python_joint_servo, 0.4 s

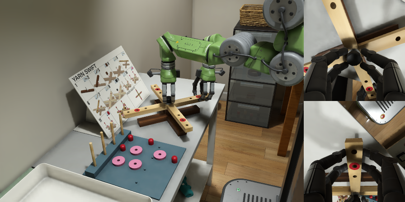R joints -21 -36 46 100 47 -124 -65, 367 -69 75, 15 13 -98, -65 76 0, 27, tips 18 -21 146, 18 21 146, -18 21 146, -18 -21 146. L joints -21 -12 95 7 35 -110 165, 491 37 105, 0 0 -100, 31 -95 0, 26, tips 18 21 146, 18 -21 146, -18 -21 147, -18 21 147. Torso joints 736. Base. Camera 143 1050 703, 34 -80 -49, -93 -36 -5
right.servo_j([-0.375, -0.625, 0.809, 1.750, 0.820, -2.168, -1.129])
right.gripper.move(0.027)
right.move_thumb(0.018, -0.021, 0.146)
right.move_index(0.018, 0.021, 0.146)
right.move_middle(-0.018, 0.021, 0.146)
right.move_ring(-0.018, -0.021, 0.146)
left.servo_j([-0.373, -0.217, 1.665, 0.122, 0.618, -1.912, 2.872])
left.gripper.move(0.026)
left.move_thumb(0.018, 0.021, 0.146)
left.move_index(0.018, -0.021, 0.146)
left.move_middle(-0.018, -0.021, 0.147)
left.move_ring(-0.018, 0.021, 0.147)
torso.move(0.736)
base.move(0.000, 0.000, 0.000)

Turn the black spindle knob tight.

right.servo_j([-0.377, -0.626, 0.808, 1.751, 0.818, -2.166, -1.128])
right.gripper.move(0.012)
right.move_thumb(0.019, -0.009, 0.142)
right.move_index(0.017, 0.003, 0.139)
right.move_middle(-0.019, 0.003, 0.140)
right.move_ring(-0.019, -0.004, 0.140)
left.servo_j([-0.372, -0.215, 1.664, 0.123, 0.620, -1.917, 2.852])
left.gripper.move(0.018)
left.move_thumb(0.018, 0.017, 0.146)
left.move_index(0.018, -0.017, 0.146)
left.move_middle(-0.018, -0.016, 0.147)
left.move_ring(-0.018, 0.016, 0.147)
